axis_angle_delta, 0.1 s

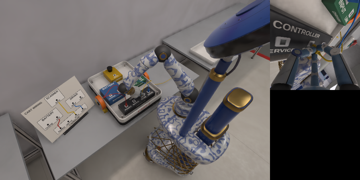R 362 154 895, 3 -64 -77, -2 -77 64, 7, tips 0 -5 144, 13 6 146, -14 6 146. Base. Camera -183 661 1824, 50 -41 -76, -63 -78 1

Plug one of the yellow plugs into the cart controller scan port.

position: 0.0 0.0 -0.3; gripper: 0.0; thumb: 0.0 0.2 -0.1; index: -2.7 -0.5 -1.6; middle: 2.5 -0.6 -1.5
